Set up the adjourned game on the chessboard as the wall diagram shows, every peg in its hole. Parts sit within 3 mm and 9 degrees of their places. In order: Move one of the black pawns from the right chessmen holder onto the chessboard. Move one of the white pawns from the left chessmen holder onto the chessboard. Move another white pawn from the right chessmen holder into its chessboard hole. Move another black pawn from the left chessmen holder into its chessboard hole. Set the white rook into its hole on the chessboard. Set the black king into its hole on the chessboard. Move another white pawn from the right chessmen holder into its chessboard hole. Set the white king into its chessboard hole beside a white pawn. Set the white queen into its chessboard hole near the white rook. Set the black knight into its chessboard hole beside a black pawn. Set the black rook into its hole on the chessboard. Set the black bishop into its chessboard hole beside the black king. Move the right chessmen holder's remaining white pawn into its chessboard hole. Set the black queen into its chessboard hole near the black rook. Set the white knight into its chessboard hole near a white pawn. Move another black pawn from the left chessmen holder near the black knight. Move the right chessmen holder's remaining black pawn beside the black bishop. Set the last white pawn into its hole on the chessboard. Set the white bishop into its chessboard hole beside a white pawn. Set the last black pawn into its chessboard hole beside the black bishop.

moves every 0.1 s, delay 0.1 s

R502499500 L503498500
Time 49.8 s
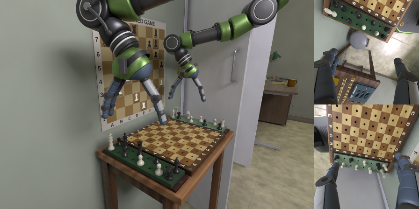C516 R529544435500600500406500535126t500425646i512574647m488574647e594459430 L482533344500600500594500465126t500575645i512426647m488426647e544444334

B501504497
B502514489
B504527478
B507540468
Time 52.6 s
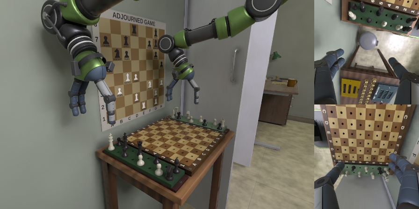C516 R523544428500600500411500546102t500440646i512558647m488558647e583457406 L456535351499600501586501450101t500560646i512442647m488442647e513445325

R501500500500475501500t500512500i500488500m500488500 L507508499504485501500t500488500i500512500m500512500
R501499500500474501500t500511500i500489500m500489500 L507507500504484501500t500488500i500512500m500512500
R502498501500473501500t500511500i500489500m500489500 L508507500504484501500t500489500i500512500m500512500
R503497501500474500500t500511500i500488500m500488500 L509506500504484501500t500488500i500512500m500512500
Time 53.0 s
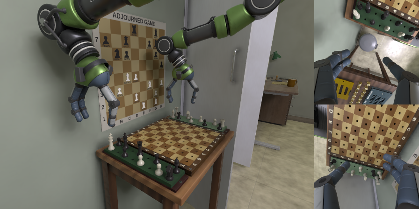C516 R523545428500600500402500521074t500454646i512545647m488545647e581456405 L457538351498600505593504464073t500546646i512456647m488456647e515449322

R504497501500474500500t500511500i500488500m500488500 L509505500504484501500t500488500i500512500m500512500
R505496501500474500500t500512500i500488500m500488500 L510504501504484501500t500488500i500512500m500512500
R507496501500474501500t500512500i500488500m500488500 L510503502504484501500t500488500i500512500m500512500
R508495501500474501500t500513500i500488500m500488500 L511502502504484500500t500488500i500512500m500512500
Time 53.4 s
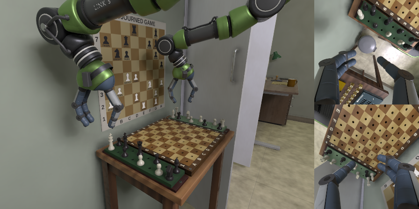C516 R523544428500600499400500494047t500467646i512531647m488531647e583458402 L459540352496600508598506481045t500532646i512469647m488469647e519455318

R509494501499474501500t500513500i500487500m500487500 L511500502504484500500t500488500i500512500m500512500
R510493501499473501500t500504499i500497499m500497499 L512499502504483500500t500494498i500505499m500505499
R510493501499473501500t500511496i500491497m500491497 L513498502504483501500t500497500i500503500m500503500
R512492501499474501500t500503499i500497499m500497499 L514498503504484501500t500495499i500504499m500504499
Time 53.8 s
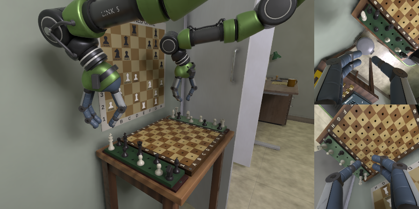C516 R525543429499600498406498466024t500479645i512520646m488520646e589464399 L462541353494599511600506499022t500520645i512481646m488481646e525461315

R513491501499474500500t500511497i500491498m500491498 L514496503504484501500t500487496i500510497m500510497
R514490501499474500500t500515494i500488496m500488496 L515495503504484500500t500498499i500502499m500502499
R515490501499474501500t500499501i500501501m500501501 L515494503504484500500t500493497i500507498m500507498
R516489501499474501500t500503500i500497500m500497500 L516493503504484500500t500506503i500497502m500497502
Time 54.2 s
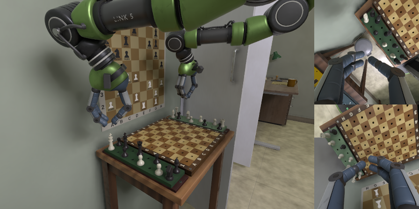C516 R529540429499600496419497442000t500493641i512510643m488510643e596470396 L465540354491599514598507516009t500513643i512486645m488486645e532468311

R517488501499474501500t500490505i500507503m500507503 L517492502504484500500
R518487501499474501500 L519491502504484500500
R520487501499474500500 L519489501504483500500
R521486501498474500500 L520488501504483500500t500501500
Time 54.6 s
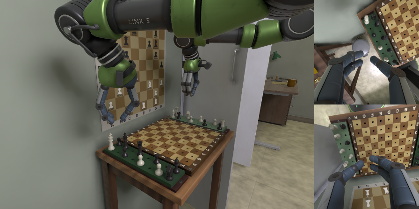C516 R533537429499600495435496424012t500486645i512514646m488514646e605475394 L469538355488598516595506531015t500517645i512484646m488484646e539473308

R522485500498474501500 L521486500503483500500
R522484500498474501500t500499500 L522486500503484500500
R524483500499473501500 L522484499503484500500
R525482500499473501500 L523483498503484500500
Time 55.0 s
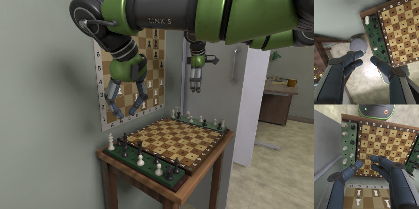C516 R540532430501600492462493408017t500483646i512516646m488516646e614479391 L476534355485597517587505549016t500518646i512484647m488484647e548478305

R526482499499474501500 L524482497503484500500
R527481499498474500500 L525481497503484500500
R529480498498474500500 L527480496503484500500
R530479498498474500500 L527478495502483500500
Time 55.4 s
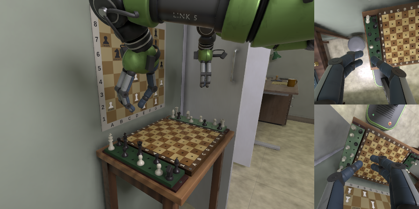C516 R547527430502600491489492401017t500482646i512516646m488516646e624482389 L483528355482597517577503564017t500518646i512484647m488484647e558481301

R531479498499474501500 L528477493502483499500
R532478498499474501500 L529475492502483499500
R531479497499475501500 L528476492502484499500
R530479497499477501500 L527477492501486500500
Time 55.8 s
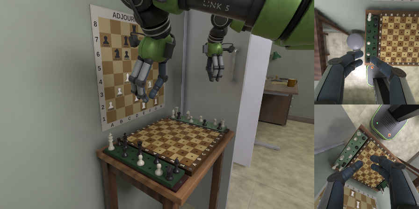C516 R556521429504599491517490402017t500482646i512516646m488516646e634484386 L491521353479597515564502576017t500518646i512484647m488484647e568484297

R526482497499481500500 L523480493501488500500
R521486498499485500500 L519483493500491500500
R514491499500490500500 L512489495500494499500
L507493497
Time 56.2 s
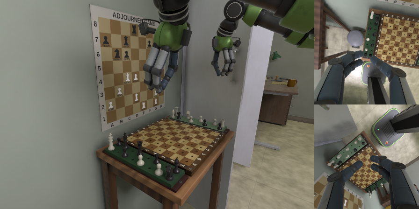C516 R564515429506599491536489407017t500482646i512516646m488516646e641485383 L498515351478597513554501584017t500518646i512484647m488484647e576485294

hold
hold
hold
hold
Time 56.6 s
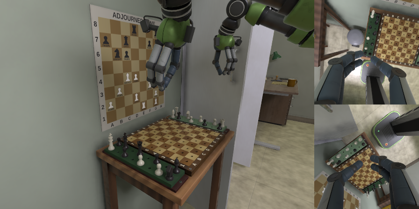C516 R565515429506599491539489409017t500482646i512516646m488516646e643485383 L499514351478597513553500585017t500518646i512484647m488484647e577485293

hold
R502499499
R502499498 L501499499
hold
R502499499
hold
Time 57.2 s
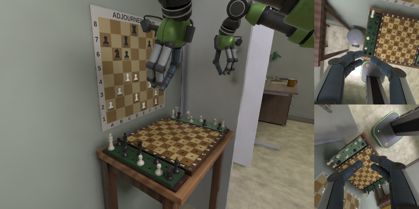C516 R565514429506599491539490409017t500482646i512516646m488516646e643485383 L499514351478597513553500585017t500518646i512484647m488484647e577485293

hold
R501501499 L501501499
R501504499e499505501 L501504499e501505500
R501510499e499511501 L501510499e501511500
R501517500e498519501 L501517499e500519500
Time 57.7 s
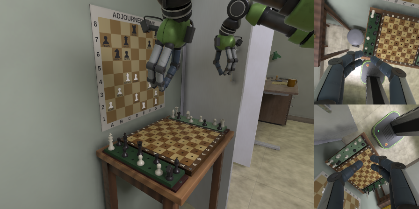C516 R566515429506599491539489409017t500482646i512516646m488516646e643485383 L499515351478597513553500585017t500518646i512484647m488484647e577485293

R501524500e499525501 L501524500e501525500
R501531500e500528500 L501531500e501528499
R501534500e500529500 L501534500e502529499
R501533499e500529500 L501533499e502529499
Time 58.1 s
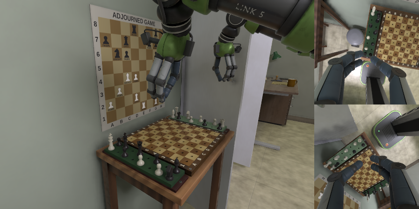C516 R566523429506599491539489409017t500482646i512516646m488516646e643492383 L499523351478597513553500585017t500518646i512484647m488484647e577491293

R501530499e500529500 L501530499e501529500
R501529499e499529500 L501529499e500529500
R501529500e499529501 L501529500e500529500
R500528500e499529501 L501528500e500529500
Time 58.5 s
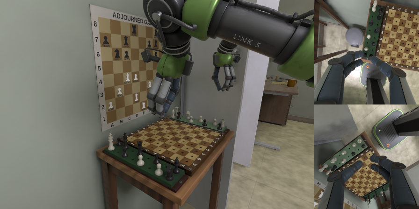C516 R566531429506599491539489409017t500482646i512516646m488516646e644500382 L499531350478597513553500585017t500518646i512484647m488484647e578500293

R500529500e499529501 L501529500e500529500
R500528499e499529501 L501527500e500529500
R501529499e499529500 L501528499e500529500
R501529499e499529500 L501529499e500529500
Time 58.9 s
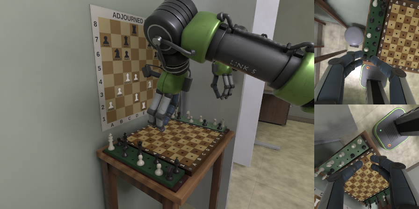C516 R566540429506599491539489409017t500482646i512516646m488516646e644509382 L499540351478597513553501585017t500518646i512484647m488484647e578509293

R501529500e499529500 L501529499e500529500
R501528500e499529501 L501529500e500529500
R501528500e499529501 L501528500e500529500
R501528500e499529501 L501528500e500529500
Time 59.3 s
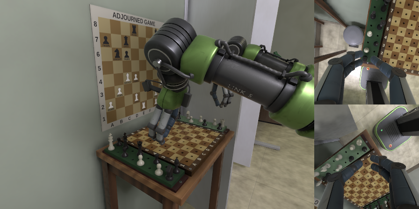C516 R566549429506599491539489409017t500482646i512516646m488516646e644518382 L499549350478597513553500585017t500518646i512484647m488484647e578518293

R501527499e499529501 L500527500e500529500
R501528499e499529501 L500527499e500529500
R501527499e499529501 L500527499e500529500
R501525500e498529501 L501525499e500529500
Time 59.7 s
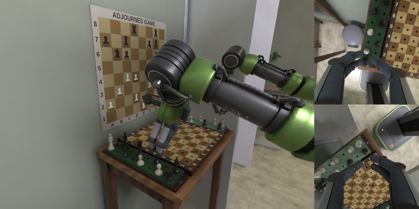C516 R566559429506599491539489409017t500482646i512516646m488516646e644527382 L499559351478597513553500585017t500518646i512484647m488484647e578527293

R501520500e497527502 L501520500e499527501
R501513500e497520502 L501513500e499520501
hold
hold
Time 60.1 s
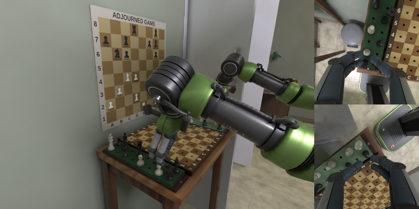C516 R566565429506599491539490409017t500482646i512516646m488516646e643535383 L499565351478597513553500585017t500518646i512484647m488484647e577535293

hold
hold
R502508498499501500500
R503516497
R503522497
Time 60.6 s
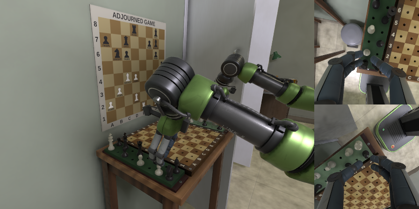C516 R566566429506599491539489409017t500482646i512516646m488516646e643536383 L499566351478597513553500585017t500518646i512484647m488484647e577536293

R502524498500501500500t500502500i500498500m500498500
R501520499t500504499
R501514500t500504500
R501508500t500505500i500496500m500496500
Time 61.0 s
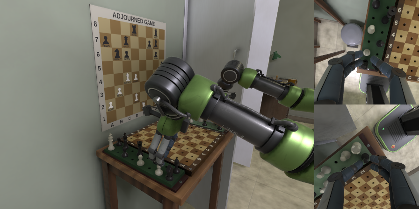C516 R566573428506599490538489408014t500484645i512515646m488515646e645537382 L499566351478597513553500585017t500518646i512484647m488484647e577536293

R500503501i500496500m500496500
R500501501t500501500i500499500m500499500
Rt500504498i500498499m500498499
R501495500t500501500i500498500m500498500
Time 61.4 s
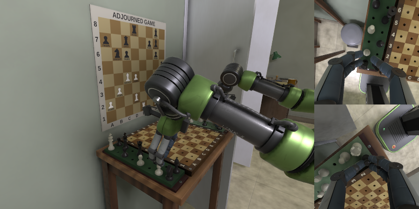C516 R566575428506599490538489408007t500488645i512512646m488512646e646537381 L499566351478597513553500585017t500518646i512484647m488484647e577536293

R500489500t500503499i500498500m500498500
R498482500t500505498i500496499m500497499
R492478502t500507497i500495498m500495498
R482478505
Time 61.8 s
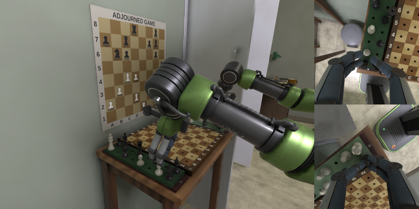C516 R566572429506599490538489408003t500491645i512511646m488510646e645537382 L499566351478597513553500585017t500518646i512484647m488484647e577536293

R470479509i500494498
R459484511t500504499m500499500
R452488513t500503499
R448493514i500494498
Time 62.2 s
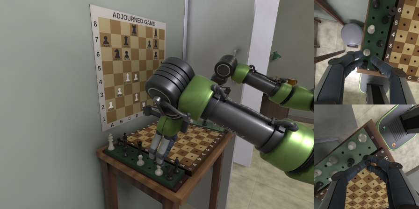C516 R558566431506599490538489408000t500492644i512511646m488506644e636536386 L499566351478597513553501585017t500518646i512484647m488484647e577536293

R447498514t500502500i500496499m500501501
R447503515t500501500m500502501
R449508514i500497499
R455512512t500500499i500498499m500502501
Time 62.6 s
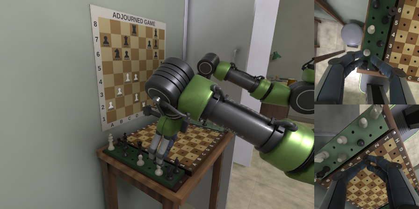C516 R542565434507599490538488408000t500492645i512511646m488507645e621533392 L499566351478597513553501585017t500518646i512484647m488484647e577536293

R464514509t500499500m500502501
R477514506i500499499
R488512504m500502500
R495508502t500501500i500498500m500501500
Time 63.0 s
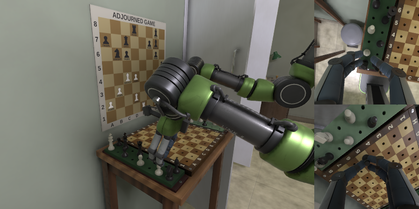C516 R530569437507599490538488408003t500490645i512511646m488509646e611529395 L499566351478597513553500585017t500518646i512484647m488484647e577536293

Rt500502500
Rt500503499i500497499m500498499
hold
Rm500499500
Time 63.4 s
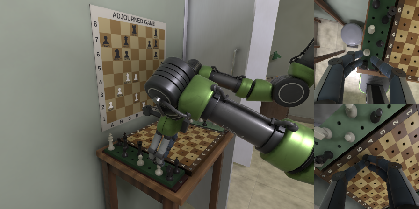C516 R528571438506599490538489408002t500491645i512511647m488510646e610529395 L499566350478597513553500585017t500518646i512484647m488484647e577536293

Rt500501500i500498500
Rm500501501 L501500500
R501501500502500501500t500500501 L500507501
R501504500503500501500i500499499m500501500 L499515502501501501500
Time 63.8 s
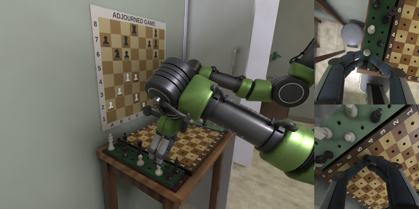C516 R528571438506599490538489408002t500491645i512511647m488509646e611529395 L499566351478597513553500585017t500518646i512484647m488484647e577536293

R501507499503500501500 L499522502
R501511499m500501500 L500524501
R501514499t500500499 L500519500t500496499i500503499m500503499
R501517499 L501514499t500497500i500503500m500503500
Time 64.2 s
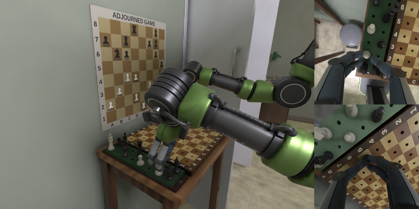C516 R528573438505600493538491408003t500490646i512511646m488510646e612529395 L499570351478597514554500584017t500518646i512484647m488484647e578536293

R501515499t500501500i500499500 L501508500t500495500i500505500m500505500
Rt500500501i500499500 L502504501t500496500
R502506499t500498501i500500499m500502500 Lt500497499i500502499m500502499
R502501498t500495501i500501499m500504500 L501499501t500498500i500502500m500502500
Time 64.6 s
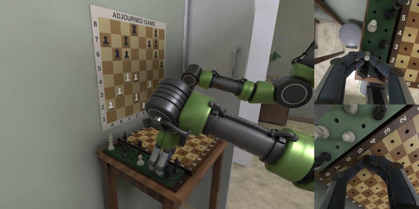C516 R528576438505600494538492408004t500490645i512514647m488510646e612529395 L499575351478596514554500584009t500514645i512487647m488487647e579536293

R503496497t500494501i500502499m500505500 L501494501t500498499i500502499m500502499
R503490497t500490501i500504500 L501488500t500495498i500504499m500504499
R502483498t500491500m500503500 L502481500t500493497i500506498m500505498
R502476500t500493500i500500501 L503476501
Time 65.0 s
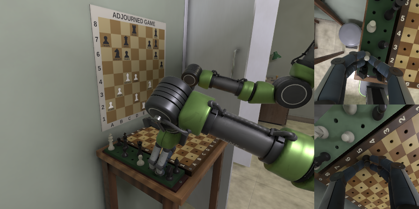C516 R528575438505600493538492408013t500485646i512516646m488514646e612529394 L499574351478596514554500584004t500511644i512489646m488490646e579536293

R504473504500498500500t500499500 L509475509i500506498m500503499
R507473508500497500500t500502500 L516476519
R511478513499495500500i500499500 L523483528i500507498
R515484517499493500500 L527491533
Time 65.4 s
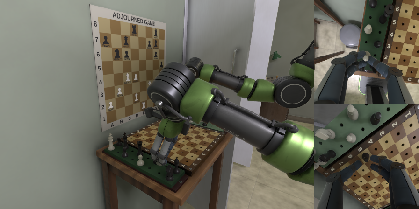C516 R529569438505600493538492408019t500480646i512517647m488516646e612529395 L500568353478596514554500584000t500509644i512490646m488494644e578536293

R518491520499492500500 L529500534t500497499i500506498
R519497521499491499500 L530507534
R519503521499491499500 L527513530t500498500
R517508519498492499500 L522516525i500505498m500499501
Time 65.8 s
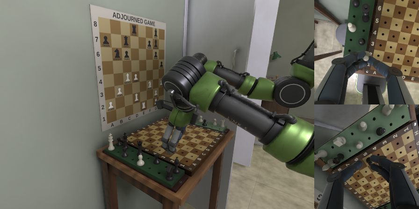C516 R533564444506600493546491412017t500482645i512516647m488516646e614530397 L508565364477596514554501584000t500509644i512490646m488495644e579536293

R513511514499494500500 L515516516
R509510510499496500500 L509513509t500498500i500504499
R505507505 L504509504t500499500i500503499m500499501
Lt500501500i500502499m500498501
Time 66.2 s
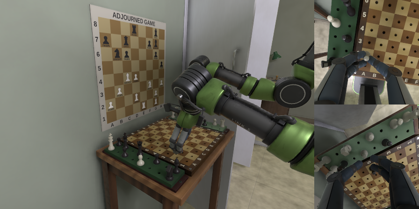C516 R537567449507599492552489415017t500482645i512516647m488516646e616530398 L514570370478597514554501584000t500509645i512490646m488494645e580536293

hold
Lm500498500
Li500501500
Lm500499500
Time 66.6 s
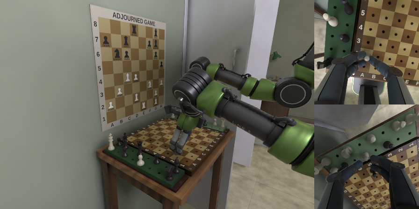C516 R538568450507599492553489416017t500482645i512516647m488516646e616530398 L514572371478596514554500584003t500511645i512490646m488492646e580536293

Lt500498499
Lt500497499i500503499m500501500
R500499499
hold
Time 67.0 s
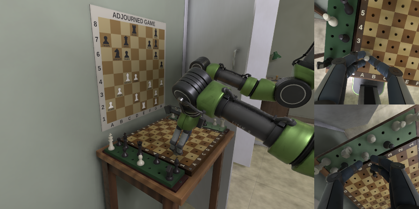C516 R538568450507599492553489416017t500482645i512516647m488516646e616530398 L514572371478596514554500584003t500510645i512490647m488491646e580536293

Lt500499500
hold
Li500502499m500499500
Lt500500501
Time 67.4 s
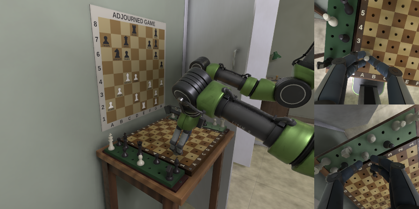C516 R538568450507599492553489416017t500482645i512516647m488516646e616530398 L514572371478596514554500584002t500510645i512490647m488492646e580536293

Li500501499
hold
R500502500 L501501499500500499500i500501500m500499501
R501507499 L501504498500500497500t500500499
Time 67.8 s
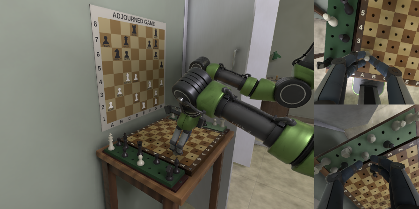C516 R538568450507599492553489416017t500482645i512516647m488516646e616530398 L514572371478596514554500584003t500511646i512490646m488491646e580536293

R501512499 L501507498500500496500i500501500
R501516499501500500500 L501510498500500496500
R501515499t500502499i500498499 L501513499
R501512500t500505498i500495498m500497499 L501516499
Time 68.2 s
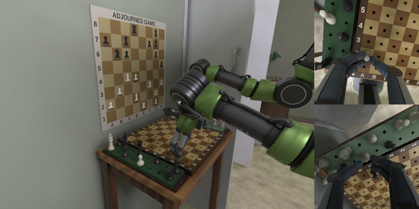C516 R538571450507599492553489416017t500482645i512516647m488516646e617530398 L514573371481597514554498584004t500511645i512490647m488490647e580536293

R501507500t500505500i500494500m500496501 L501516500
R500503501t500503501 L501513500i500501500
R500502501t500502501m500497501 L502510499t500502500i500499500m500498501
Ri500498499m500498499 L501506499t500503500i500498500m500496501
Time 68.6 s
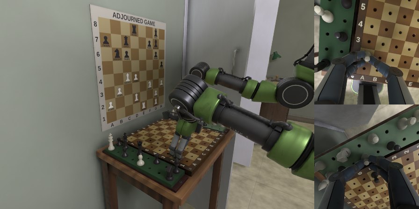C516 R538574450507599492553490416009t500487645i512512647m488513647e617531397 L514576371481597514554498584005t500512645i512489647m488491646e580536293

R499498501t500505498i500495498m500495498 L501502498t500505500i500496500m500494501
R500491500t500501499i500498499m500498499 L501496498t500506501i500495500m500492502
R501484498t500504498i500497499m500497499 L501487498t500505501i500496500m500490503
R502478493t500506498i500494498m500496499 L500475498499499500500t500502500i500498500m500490503
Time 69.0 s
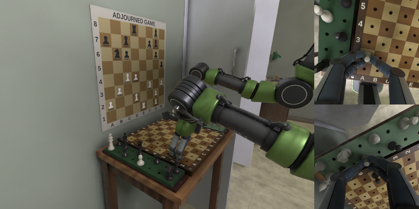C516 R538574450508599492553489416004t500489645i512510646m488509646e617531398 L514576371482597514554498584011t500516645i512485647m488490644e580537293

R503476483i500493498m500495499 L494468497498496499500m500495501
R505477470m500496499 L486467495495491497500m500501500
R507481455i500492497 L478473493492487495500
R509487441t500503499i500494498 L472482492490483493500
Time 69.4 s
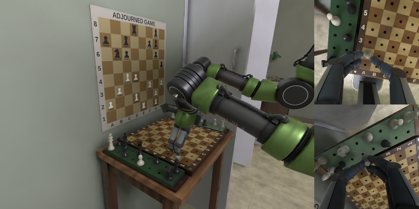C516 R538567447507599493553490416000t500491644i512510647m488505645e618531396 L513568370483598511551499586018t500518645i512484647m488481647e578536295

R510495434t500501500i500495499m500502501 L470491491490482493500
R511502433t500500501i500496499m500503501 L471498491490482493500
R510509440 L474504492491484494500
R509514450t500499500i500498499m500503501 L478508493492487495500
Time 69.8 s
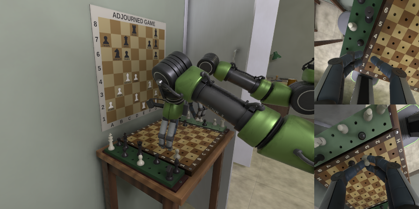C516 R541565428507599493553490416001t500490645i512509647m488506645e624534389 L504564367489599499535505594017t500518645i512484647m488483647e569535301

R506516464 L483510495494490496500
R504515478 L489510497496493498500
R503512488i500499500 L494508498
R502507495 L498505499499498500500
